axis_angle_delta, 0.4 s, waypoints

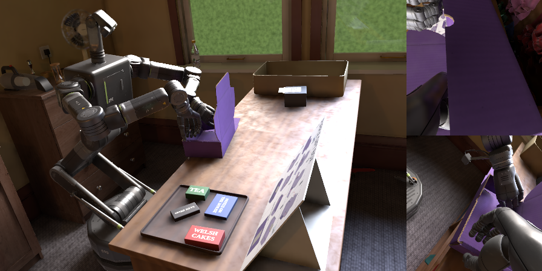R 533 -129 875, 2 -17 -99, -10 98 -17, 29, tips 15 24 124, 21 68 125, 4 68 124, -13 69 121, -27 72 109. L 598 89 817, 71 33 -63, -49 87 -9, 0, tips 12 -41 123, 21 -52 126, 3 -53 124, -12 -53 121, -27 -49 109. Base. Camera 1155 -1167 1446, -42 80 -43, 90 41 -12

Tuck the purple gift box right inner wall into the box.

right position: 5.6 -1.2 0.7; rotation: 0.99 0.11 0.00 9.5; gripper: 3.1; thumb: 0.0 -0.1 0.0; index: 0.0 0.1 0.0; middle: 0.0 0.2 0.1; ring: 0.0 0.2 0.1; little: 0.0 0.0 0.0
left position: -0.2 -0.1 -1.1; rotation: -0.03 0.98 -0.18 1.2; thumb: 0.8 -3.5 -1.9; index: -0.2 2.4 -1.2; middle: 0.1 0.8 -0.5; ring: 0.0 0.3 -0.1; little: -0.1 0.0 0.0
base: 0.0 0.0 0.0
